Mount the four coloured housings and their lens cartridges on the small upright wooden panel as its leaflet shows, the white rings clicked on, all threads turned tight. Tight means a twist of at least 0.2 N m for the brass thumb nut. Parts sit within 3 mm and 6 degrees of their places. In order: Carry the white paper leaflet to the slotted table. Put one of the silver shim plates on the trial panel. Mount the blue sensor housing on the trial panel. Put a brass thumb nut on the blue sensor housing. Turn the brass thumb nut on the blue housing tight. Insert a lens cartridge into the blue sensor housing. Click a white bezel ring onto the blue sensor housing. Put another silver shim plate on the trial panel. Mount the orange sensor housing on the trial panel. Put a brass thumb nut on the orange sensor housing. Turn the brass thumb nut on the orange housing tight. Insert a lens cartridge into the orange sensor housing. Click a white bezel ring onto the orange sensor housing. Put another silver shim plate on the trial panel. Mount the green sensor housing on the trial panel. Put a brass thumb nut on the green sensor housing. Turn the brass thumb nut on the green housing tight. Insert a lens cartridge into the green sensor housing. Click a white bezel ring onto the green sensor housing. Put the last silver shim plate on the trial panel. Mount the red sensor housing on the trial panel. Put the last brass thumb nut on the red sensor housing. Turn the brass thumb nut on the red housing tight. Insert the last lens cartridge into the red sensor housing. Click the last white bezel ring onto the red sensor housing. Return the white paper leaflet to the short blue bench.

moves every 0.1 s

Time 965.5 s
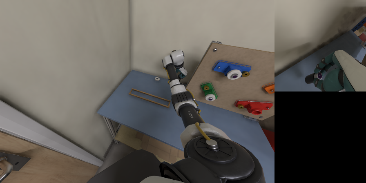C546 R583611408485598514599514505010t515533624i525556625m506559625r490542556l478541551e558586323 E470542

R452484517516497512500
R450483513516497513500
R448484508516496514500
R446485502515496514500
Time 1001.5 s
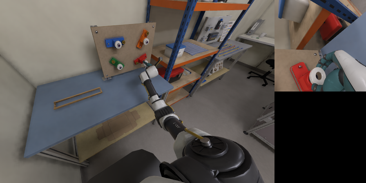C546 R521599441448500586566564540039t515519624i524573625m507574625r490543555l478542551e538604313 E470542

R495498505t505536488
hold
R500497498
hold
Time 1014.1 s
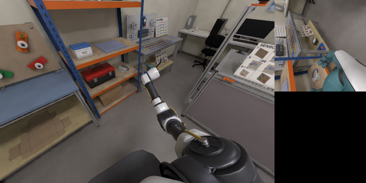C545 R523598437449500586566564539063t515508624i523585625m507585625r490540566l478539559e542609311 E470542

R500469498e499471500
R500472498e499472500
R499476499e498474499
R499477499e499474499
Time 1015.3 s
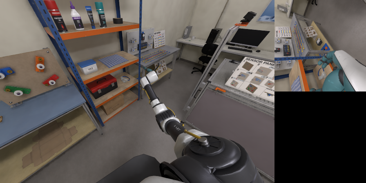C542 R520600443449500586566564539063t515508624i523585625m507585625r490540566l478539559e537607316 E470542

R499481498e500476499
R500485498e500480499
hold
hold
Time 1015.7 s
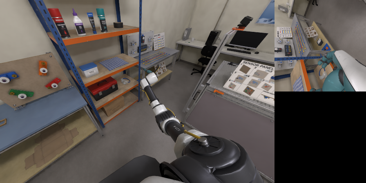C542 R519602444449500586566564539063t515508624i523585625m507585625r490540566l478539559e536606316 E470542

hold
hold
hold
hold
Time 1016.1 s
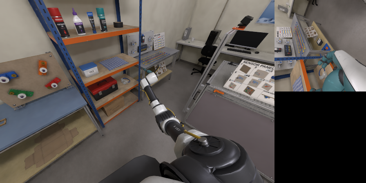C542 R519602444449500586566564539063t515508624i523585625m507585625r490540566l478539559e536606316 E470542

R501498498
R507500498499500499500
R517505498498500498500
R529509498497500496500
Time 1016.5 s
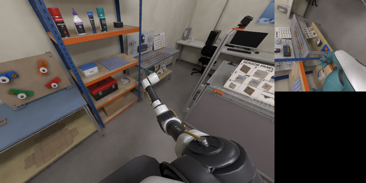C542 R522603444449502586567563538063t515508624i523585625m507585625r490540566l478539559e538606316 E470542

R540514496495500495500
R550515494493500493500
R558514492492500492500
R563513490492499491500
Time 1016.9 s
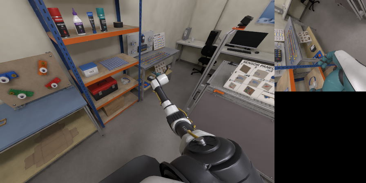C542 R544611442450515585573560532063t515508624i523585625m507585625r490540566l478539559e551605314 E470542

R566510488491498490500
R567506485490497489500
R565501483490497489500
R561496481489496489500
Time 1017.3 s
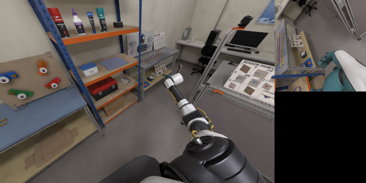C542 R569615436450533580580553528063t515508624i523585625m507585625r490540566l478539559e570599311 E470542

R555491481490495490500
R549487481490494490500
R540485482491493490500
R532484484491493491500
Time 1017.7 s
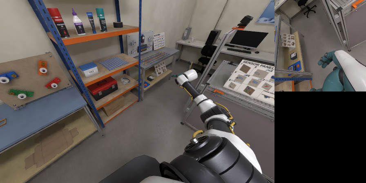C542 R587612430449549570584546529063t515508624i523585625m507585625r490540566l478539559e587587307 E470542

R525484486492494493500
R519485488493495494500
R513487490495496495500
R508489492496497496500
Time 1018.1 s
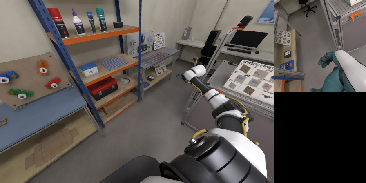C542 R594608426449558563585542530063t515508624i523585625m507585625r490540566l478539559e594576305 E470542

R504493494
R501496497499499499500
R499498498
hold
hold
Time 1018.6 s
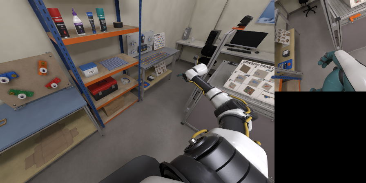C542 R595606425449561561586541531063t515508624i523585625m507585625r490540566l478539559e596574305 E470542

hold
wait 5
R499497497
R501495495499499499500
R504493493497498498500
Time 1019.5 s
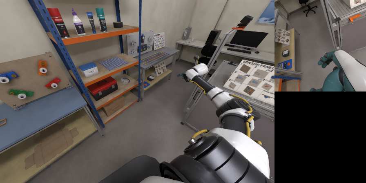C542 R596606424449562560586541531063t515508624i523585625m507585625r490540566l478539559e596573305 E470542

R507490491496496497500
R508487489494495495500
R508484487493493494500
R507481485492492494500
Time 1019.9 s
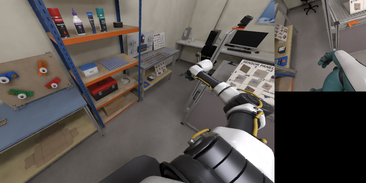C542 R599602421449568553586538534063t515508624i523585625m507585625r490540566l478539559e599564304 E470542

R505478484490491494500
R500475482489490493500e504462502
R495474481488488493500e501459502
R489472480487486493500
